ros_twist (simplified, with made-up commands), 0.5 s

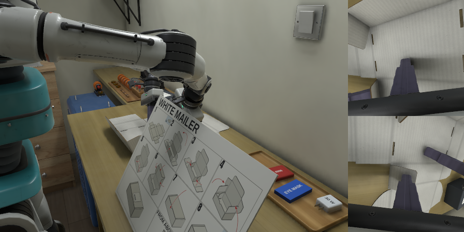R 548 8 54, 3 55 -83, 5 83 56, 0. L 488 107 18, -28 -42 -86, 1 90 -44, 0. Base. Camera 63 -790 494, 47 80 -38, 86 -52 -3

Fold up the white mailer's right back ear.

right_twist: {linear: {x: 0.003, y: 0.046, z: -0.078}, angular: {x: -0.79, y: 0.05, z: 0.01}}
right_gripper: {position: 0.000}
left_twist: {linear: {x: 0.000, y: 0.000, z: 0.000}, angular: {x: 0.00, y: 0.00, z: 0.00}}
left_gripper: {position: 0.000}
cmd_vel: {linear: {x: 0.000, y: 0.000}, angular: {z: 0.000}}
